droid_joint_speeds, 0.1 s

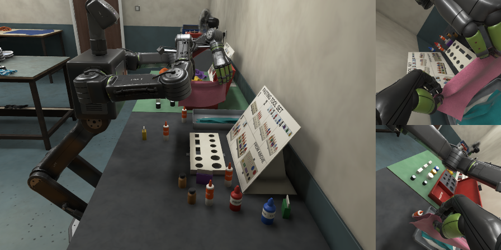R joints 97 16 -72 102 97 -71 -3, 379 94 251, 10 -1 -99, -1 100 -1, 0, tips 15 44 122, 21 59 125, 4 57 124, -12 54 122, -27 55 109. L joints 85 30 -54 79 94 -85 -47, 557 100 254, 26 0 -97, 0 100 0, 0, tips 16 -46 121, 21 -60 124, 4 -58 124, -12 -56 122, -28 -59 109. Torso joints 357. Base. Camera 372 -1128 620, 2 90 -44, 100 -1 2

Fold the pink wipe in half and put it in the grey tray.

[-0.05, -0.51, -0.07, -0.73, -0.14, 0.10, -0.29, 1.00, 0.000, 0.000, 0.000, 0.000, 0.000, 0.000, 0.000, 0.000, 0.000, 0.000, 0.000, 0.000, 0.000, 0.000, 0.000, -0.01, 0.11, 0.06, -0.45, -0.04, -0.07, -0.58, 0.99, 0.000, 0.000, 0.000, 0.000, 0.000, 0.000, 0.000, 0.000, 0.000, 0.000, 0.000, 0.000, 0.000, 0.000, 0.000, 0.000, 0.000, 0.000, 0.00]
